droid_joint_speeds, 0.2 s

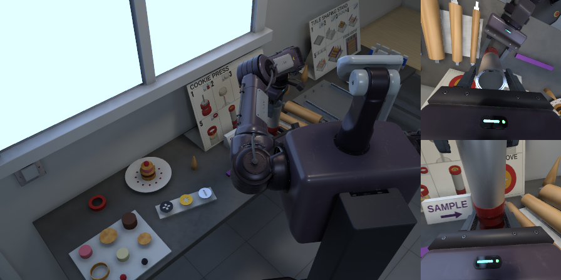R joints 47 28 -99 82 37 -23 -120, 614 9 42, 88 43 -21, 44 -90 0, 55. L joints 110 -9 -137 54 -58 45 -153, 609 7 160, 0 0 -100, -76 65 1, 67. Torso joints 780. Base. Camera -514 390 1136, 71 -8 -70, -11 -99 -1

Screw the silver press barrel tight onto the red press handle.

[0.00, 0.00, 0.00, 0.01, 0.01, 0.00, 0.00, 0.61, 0.01, 0.01, 0.01, 0.01, 0.00, -0.01, 0.00, 0.41, 0.000, 0.000, 0.000, 0.00]
